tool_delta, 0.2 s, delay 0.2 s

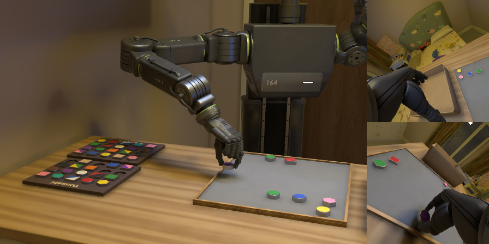R 116 372 1152, 0 100 0, 87 0 -50, 15, tips 13 20 105, 13 58 106, 5 37 56, -8 35 50, -18 34 46. L 423 42 1145, 0 100 0, -5 0 100, 81, tips 13 10 103, 18 -89 104, 3 -90 105, -11 -90 102, -24 -88 86. Base. Camera 415, 0 23 97, 100 -1 0

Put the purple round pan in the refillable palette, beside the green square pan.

R459425488500500506485t500506499i501494499m500500500r500500500l500500500 L500500500
